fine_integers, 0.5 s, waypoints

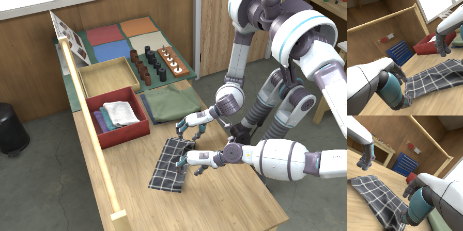R 505 91 98, 32 -10 -94, 90 -29 34, 46, tips 21 25 153, 30 91 155, 6 91 154. L 575 280 103, 28 -17 -94, -85 42 -33, 45, tips 21 -25 154, 30 -91 154, 6 -91 155. Base. Camera 868 1005 1221, -22 -67 -71, -94 35 -4
50491,9068,9764,23088,16774,3006,4596,2118,2482,15324,2994,9118,15465,587,9118,15438,57464,27958,10252,-15584,25163,-4463,4546,2103,-2500,15352,2952,-9074,15444,566,-9098,15482,0,0,0

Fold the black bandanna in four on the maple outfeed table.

58274,8397,10558,18362,24434,2978,4634,2131,2448,15326,2991,9129,15462,590,9130,15434,54951,24786,10503,-21773,21119,-2743,4563,2119,-2459,15354,2949,-9085,15441,570,-9109,15477,-2,4,3
